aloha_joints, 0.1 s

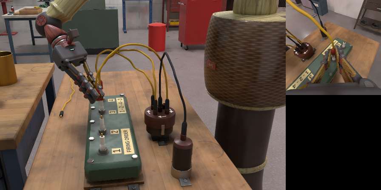R joints 3 65 23 46 41 82 39, 691 150 199, -38 67 -64, 88 48 -1, 14. Torso joints 462. Base. Camera 803 908 512, -30 -87 -39, -95 32 0
[0.049, 1.135, 0.395, 0.795, 0.720, 1.426, 0.683, 0.10, 0.462, 0.000, 0.000, 0.000]

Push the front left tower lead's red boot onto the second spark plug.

[0.039, 1.171, 0.403, 0.783, 0.729, 1.395, 0.670, 0.00, 0.462, 0.000, 0.000, 0.000]
